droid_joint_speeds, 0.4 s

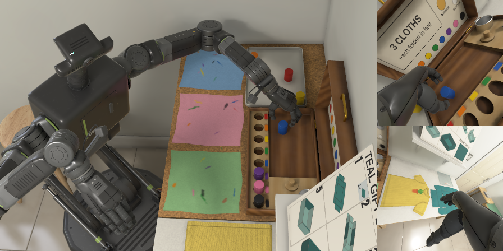R joints 135 56 -81 105 -89 98 -131, 476 -256 362, 0 0 -100, 100 0 0, 96, tips 15 -12 123, 21 106 124, 4 106 125, -13 107 122, -28 104 102. L joints 57 73 -40 103 56 -72 41, 535 450 76, 0 1 -100, -96 -28 0, 52, tips 14 -13 125, 24 -80 126, 6 -81 126, -10 -40 66, -22 -39 59. Torso joints 171. Base. Camera 1087 -566 1433, -46 45 -77, 77 64 -8

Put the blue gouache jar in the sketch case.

[0.00, 0.00, 0.00, 0.00, 0.00, 0.00, 0.00, 0.00, 0.000, 0.000, 0.000, 0.000, 0.000, 0.000, 0.000, 0.000, 0.000, 0.000, 0.000, 0.000, 0.000, 0.000, 0.000, -0.02, 0.01, 0.00, -0.02, 0.04, 0.06, -0.06, 0.46, 0.000, 0.000, 0.000, 0.000, 0.000, 0.000, 0.000, 0.000, 0.000, 0.000, 0.000, 0.000, 0.000, 0.000, 0.000, 0.000, 0.000, 0.000, 0.000]
